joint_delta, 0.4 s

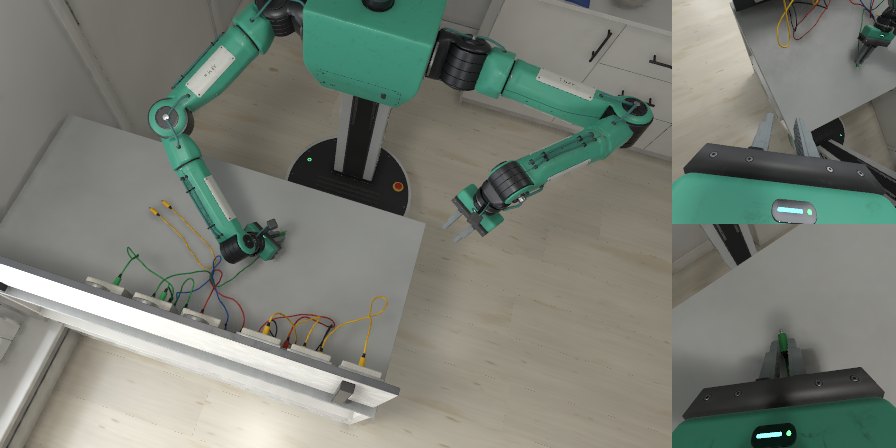R joints 70 29 -100 76 117 -79 -113, 518 -109 16, -57 31 -76, 47 88 0, 12. L joints 117 82 -106 127 99 -73 11, 475 343 322, 27 -29 -92, -57 -82 9, 31. Torso joints 727. Base. Camera 1031 149 1468, -39 -7 -92, -30 95 6

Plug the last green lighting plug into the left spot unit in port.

R523551523563518530597488 L501500501501501499501500 B500500500
